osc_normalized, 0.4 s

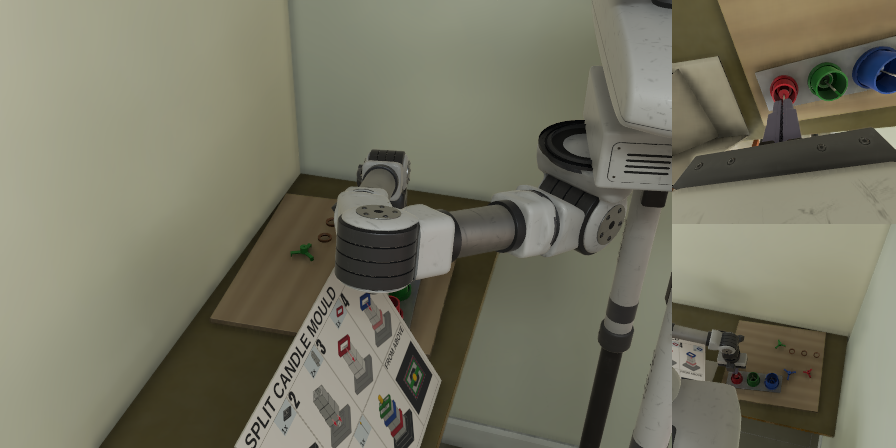R 524 -104 103, 0 0 -100, -7 -100 0, 1. Base. Camera 392 994 988, 16 -81 -57, -98 -17 -4

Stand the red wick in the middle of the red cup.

[-0.003, -0.003, -0.120, 0.000, 0.000, 0.000, 0.99, 0.000, 0.000, 0.000]
